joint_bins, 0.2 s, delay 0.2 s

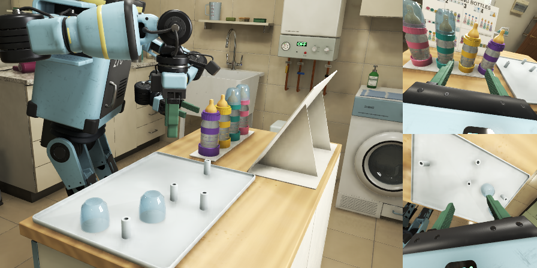R joints 96 86 -77 99 90 -97 -3, 375 -548 187, -1 -1 -100, 26 -97 0, 75. L joints 80 5 -118 121 -24 -97 -77, 358 -91 103, 89 -43 -17, -44 -90 -1, 74. Torso joints 497. Base. Camera 509 -1300 416, -8 95 -31, 99 10 5

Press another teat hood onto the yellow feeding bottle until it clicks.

115 132 120 115 128 149 112 173 128 128 128 128 128 128 128 171 128 128 128 128
